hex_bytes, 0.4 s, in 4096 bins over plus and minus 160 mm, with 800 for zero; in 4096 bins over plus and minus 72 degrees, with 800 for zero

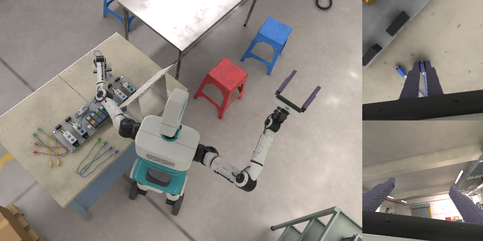R 702 1134 783, 47 -62 62, 87 23 -43, 128. L -380 1973 1294, -5 98 17, -97 -1 -25, 14. Base. Camera 1995, 9 90 43, 99 -10 0

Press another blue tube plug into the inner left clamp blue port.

80080080080080080000076FA4C48377679791FFF1800800800
